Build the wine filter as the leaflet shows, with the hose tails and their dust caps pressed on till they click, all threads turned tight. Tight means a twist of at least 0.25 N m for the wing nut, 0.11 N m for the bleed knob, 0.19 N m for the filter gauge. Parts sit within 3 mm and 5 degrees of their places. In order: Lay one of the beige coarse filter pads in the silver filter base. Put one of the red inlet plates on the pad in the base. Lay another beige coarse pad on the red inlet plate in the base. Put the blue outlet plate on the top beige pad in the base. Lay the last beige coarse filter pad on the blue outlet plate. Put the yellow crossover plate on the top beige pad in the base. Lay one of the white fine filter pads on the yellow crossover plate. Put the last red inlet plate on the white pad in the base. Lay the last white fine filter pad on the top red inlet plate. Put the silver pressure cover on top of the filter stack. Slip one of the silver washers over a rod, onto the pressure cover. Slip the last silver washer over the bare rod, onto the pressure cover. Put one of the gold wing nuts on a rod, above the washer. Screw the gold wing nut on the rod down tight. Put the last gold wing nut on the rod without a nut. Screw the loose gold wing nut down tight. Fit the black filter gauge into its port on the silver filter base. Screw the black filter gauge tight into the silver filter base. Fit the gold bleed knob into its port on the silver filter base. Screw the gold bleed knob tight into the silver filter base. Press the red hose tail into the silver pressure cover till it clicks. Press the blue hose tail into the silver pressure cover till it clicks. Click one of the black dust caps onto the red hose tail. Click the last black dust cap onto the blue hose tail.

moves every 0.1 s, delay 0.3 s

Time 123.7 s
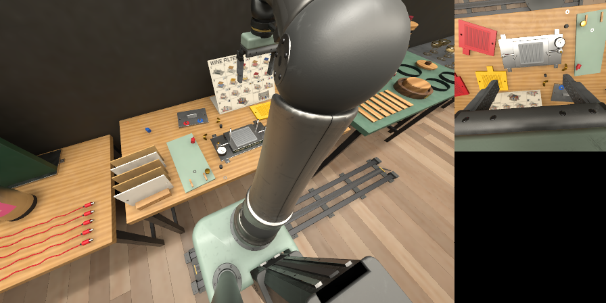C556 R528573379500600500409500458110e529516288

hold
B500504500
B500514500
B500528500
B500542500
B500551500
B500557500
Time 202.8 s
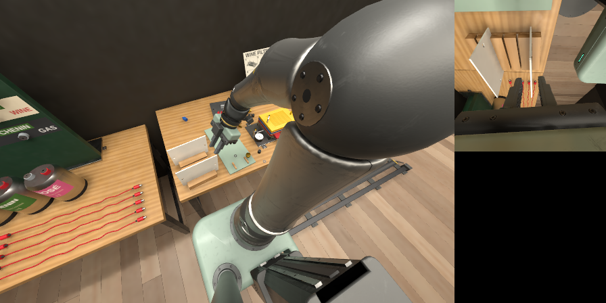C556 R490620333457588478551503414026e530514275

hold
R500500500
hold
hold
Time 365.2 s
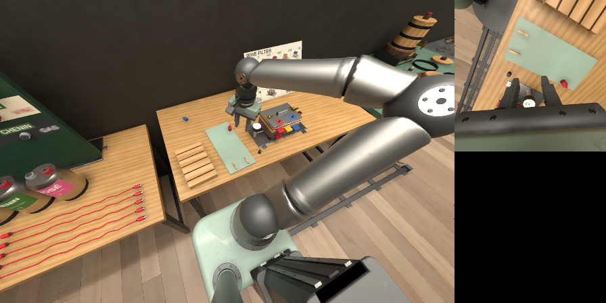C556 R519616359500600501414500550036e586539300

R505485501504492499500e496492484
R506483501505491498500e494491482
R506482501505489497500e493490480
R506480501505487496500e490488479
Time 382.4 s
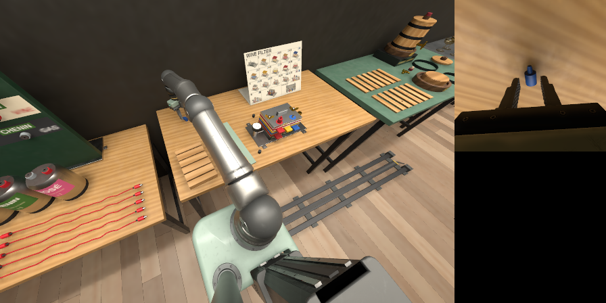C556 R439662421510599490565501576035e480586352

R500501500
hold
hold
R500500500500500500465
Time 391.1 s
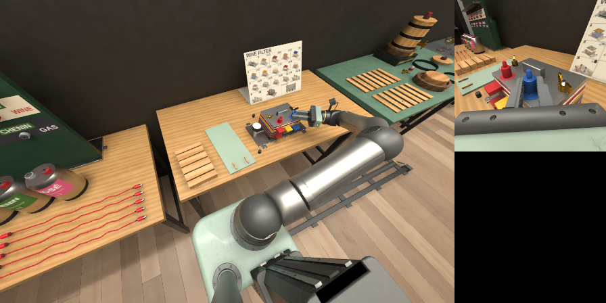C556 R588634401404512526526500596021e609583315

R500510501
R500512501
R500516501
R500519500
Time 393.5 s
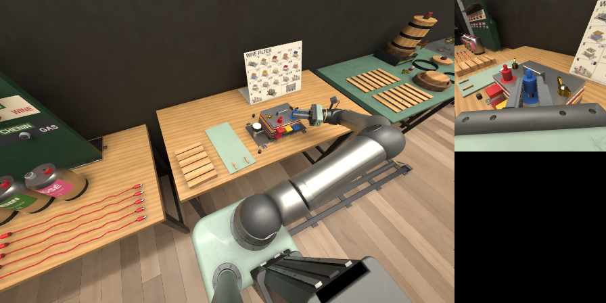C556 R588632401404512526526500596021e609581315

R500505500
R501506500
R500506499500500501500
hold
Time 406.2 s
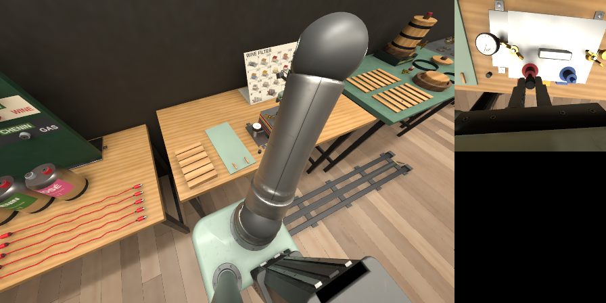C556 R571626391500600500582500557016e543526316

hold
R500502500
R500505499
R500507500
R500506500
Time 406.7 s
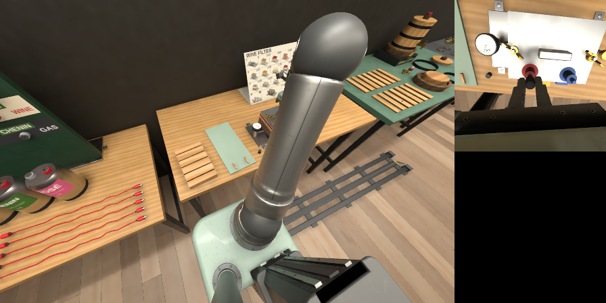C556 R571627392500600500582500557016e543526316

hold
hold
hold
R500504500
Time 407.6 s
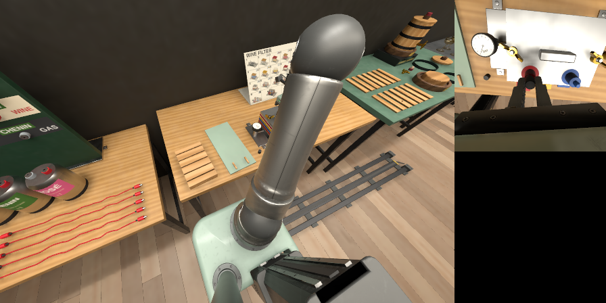C556 R571630392500600500582500557016e544527318

R500516500
hold
hold
hold
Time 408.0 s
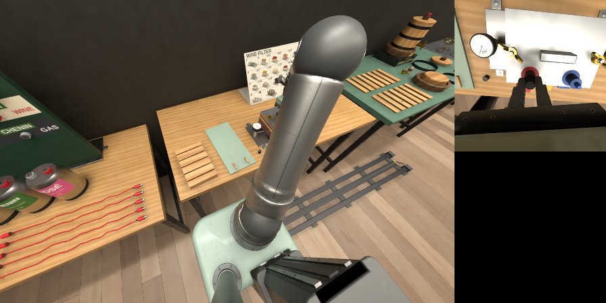C556 R571632392500600501582499557016e545528318

R500508500
R500505500
R500501500
R500498500
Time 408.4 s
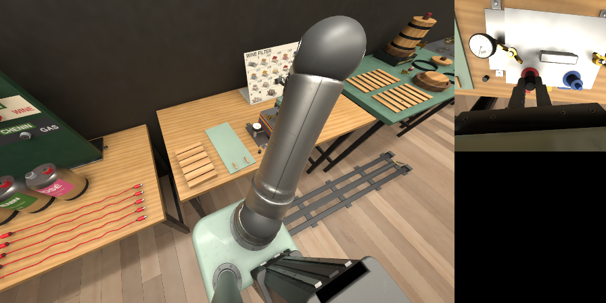C556 R571633392500600501582499557016e545528319

R500497500
hold
hold
R500497500500500500510
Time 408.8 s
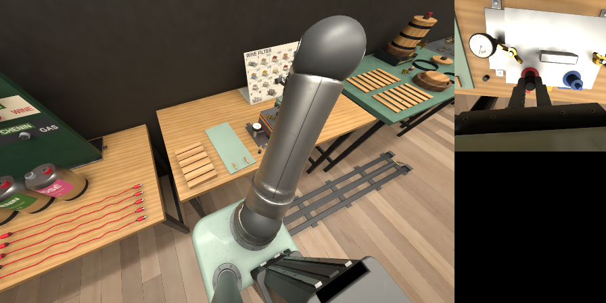C556 R571632391500600500582500557016e545528318

R500497500500500500508
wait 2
R499490499
R497471497
R490463488500501500506
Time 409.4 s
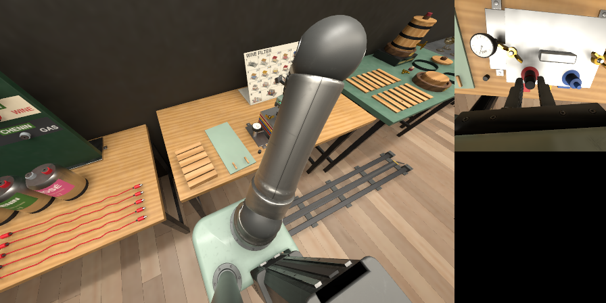C556 R571632392500600500582500557024e545527318

R480471475500503500500
R472486466500504500500
R469500462499504500500
R471516464499505500500
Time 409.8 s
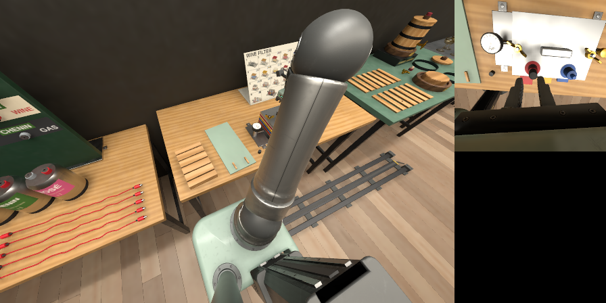C556 R569621389500600500583500556026e542524312

R475531470500505500500
R480541477500505501500
R485546482499505501500
R489548486500505500500
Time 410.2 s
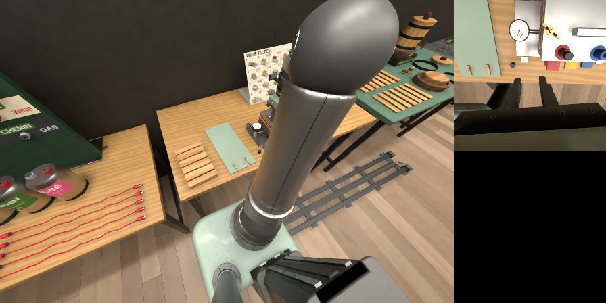C556 R556621373501600500586499551030e535518297

R490547488500504500500e507508522
R493540491
R497530495500501500500
R498519498
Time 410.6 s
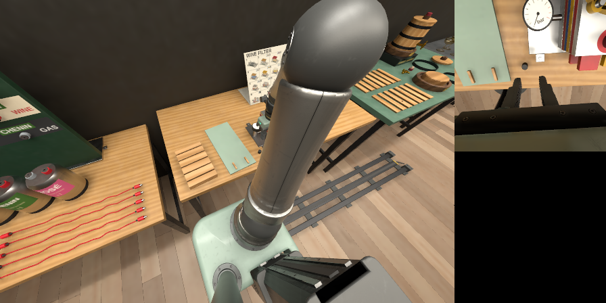C556 R549641365500600500590500544030e534519301

hold
R500501500
hold
hold
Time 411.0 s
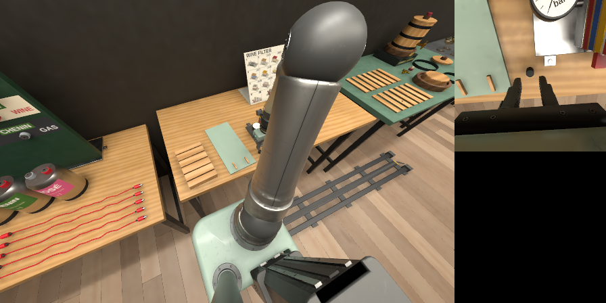C556 R547655362500600500591500542030e537522310

R500514500
R500527500
R500526501
R499516500
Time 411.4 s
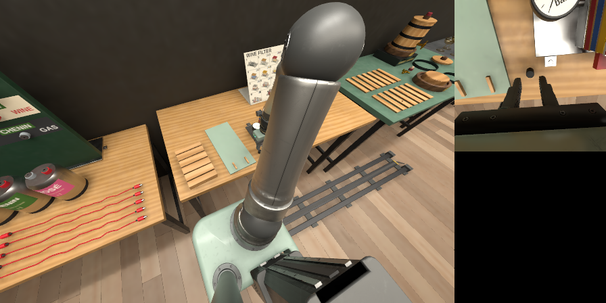C556 R547655362500600500591500542030e537523310

R499507500
R500502500
hold
R500500500500501500470
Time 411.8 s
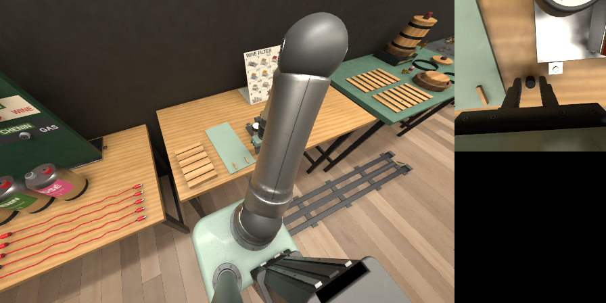C556 R547665362500600500591500542030e538527319

hold
hold
hold
hold
hold
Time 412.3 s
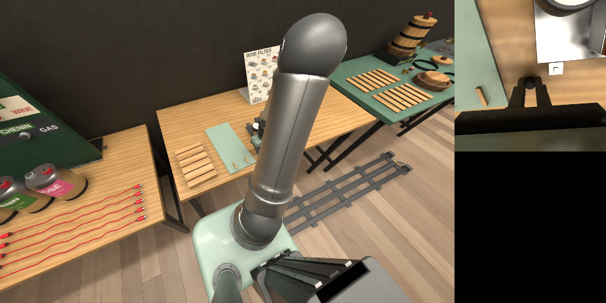C556 R547665362500600500591500541016e538527319

R503479503500499500500
R507458506
R512449509500498500500
R516449514500497500500
R519449517500496500500
R522450518500496500500
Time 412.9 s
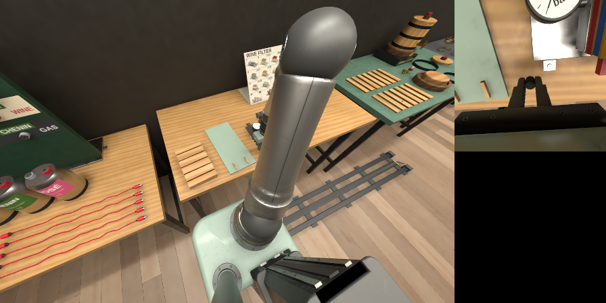C556 R548656364500600500591500542016e537523312

R527457523500496500500
R533465528500496500500e513504508
R538478533500496500500
R542489536500496500500
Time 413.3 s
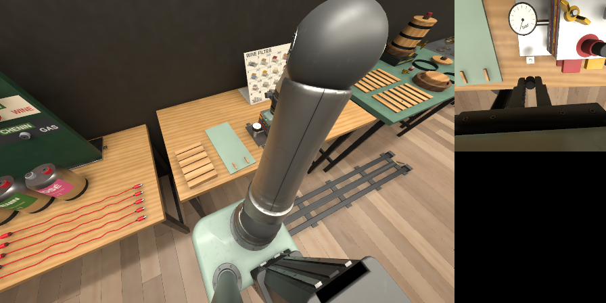C556 R556633370500600500588500547016e536519301

R543496538500496500500
R542500537500496500500
R536504531500497500500
R527508524501498499500
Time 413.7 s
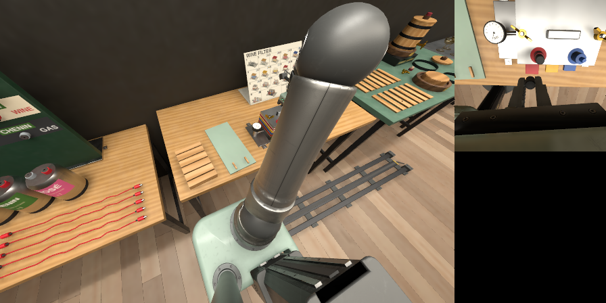C556 R570622383500600500586500552016e543523309

R516511513501499499500
R507512505
R502508502
hold
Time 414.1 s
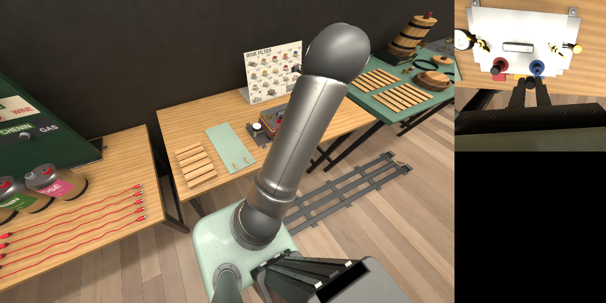C556 R588623399500600500583500556016e552532323

R499500500
hold
hold
hold
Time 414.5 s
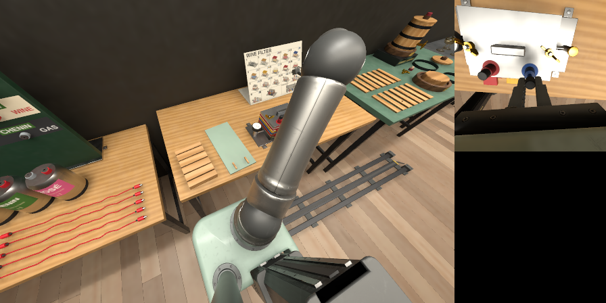C556 R590627400500600500583500556016e553534325

R500503500
R500505501
R500506501499500500500
R500505500
R500503500
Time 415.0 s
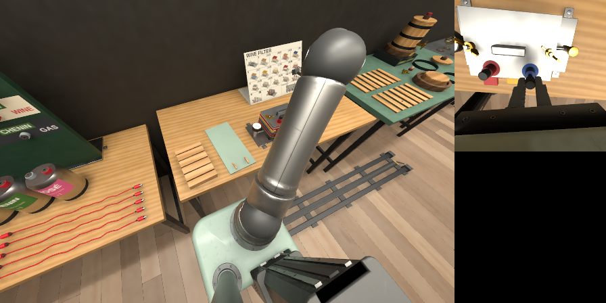C556 R590627400500600500583500557016e553534325

hold
hold
R500504500
R500508500
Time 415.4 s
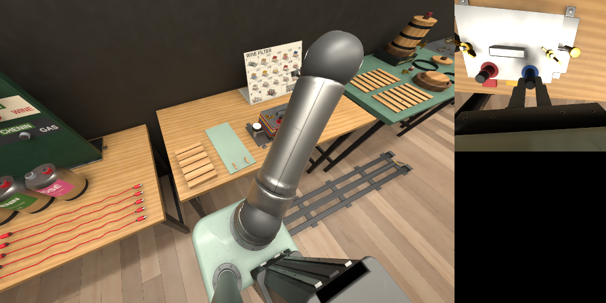C556 R590629400500600499582500557016e553535326

R500510500
R500509500e505502501
R500513500
R500517500
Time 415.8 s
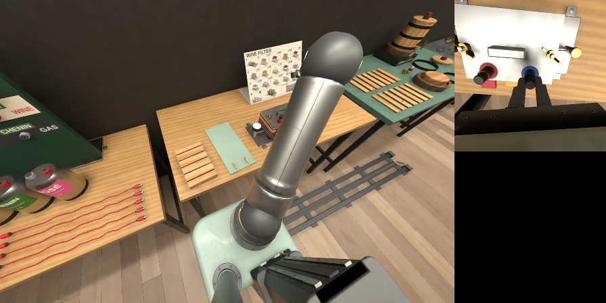C556 R590631400500600499583500557016e553535327

R500517500
hold
hold
hold
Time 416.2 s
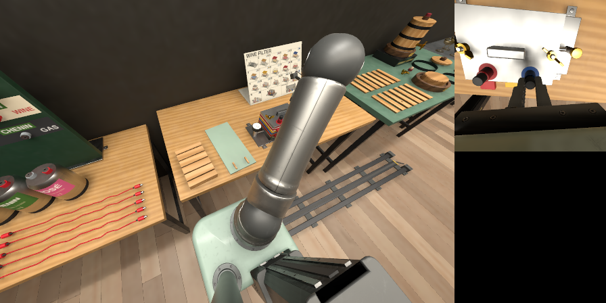C556 R590632401500600500583500556016e555536327

R500510500
R500506500
R500502500
R500498500
R500497500
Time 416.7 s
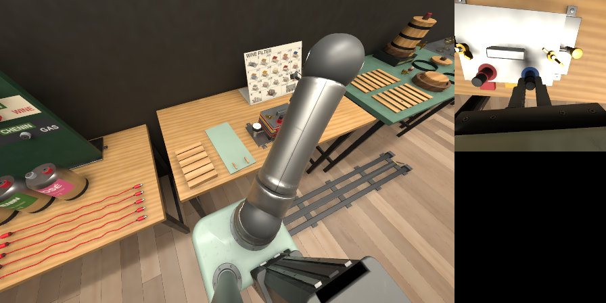C556 R590632401500600500583500556016e555536327

hold
hold
R500497500500500500510
R500497500500500500508
hold
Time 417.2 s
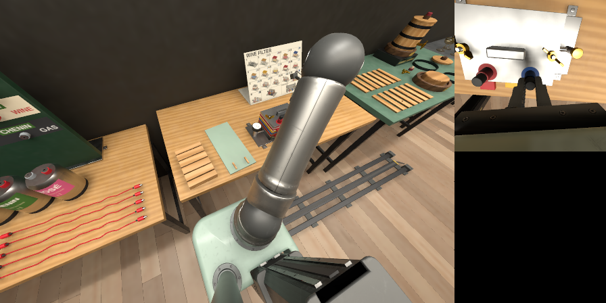C556 R590632400500600499583500556016e554536326

hold
R500492500
R500475500
R500460500500500500540
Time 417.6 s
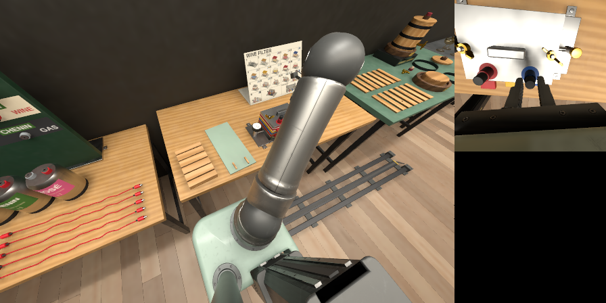C556 R590631400500600500583500556024e554535326

R500451500500500500540
R500451500500500500540
R500456500500500500514
R500469500
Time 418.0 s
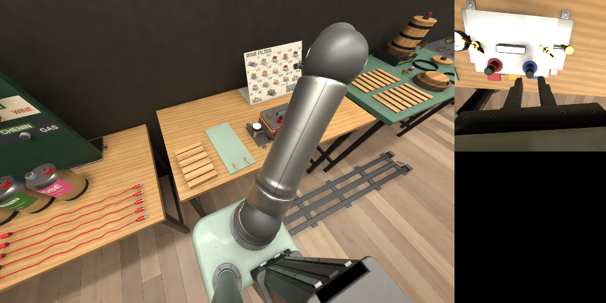C556 R590618401500600500583500557041e553533324

R500487500
R500498500
hold
hold
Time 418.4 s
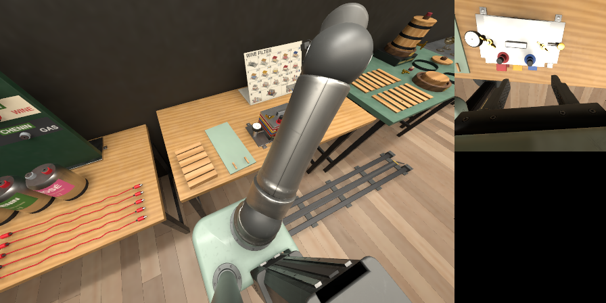C556 R590601400500600500583500557071e550530320

hold
hold
hold
hold
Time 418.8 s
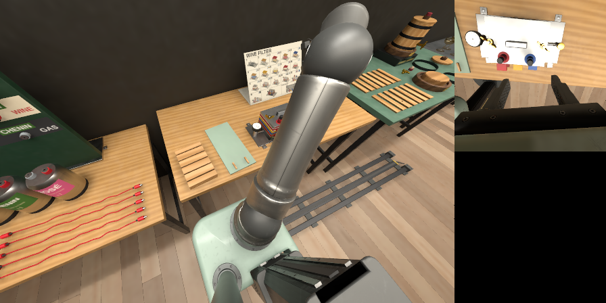C556 R590601400500600500582500557071e550530320

hold
hold
hold
hold
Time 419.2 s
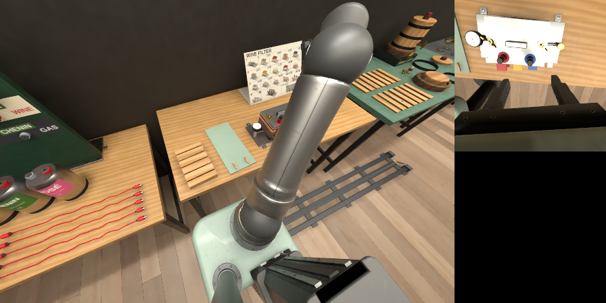C556 R590601400500600500582500557071e550530320

done
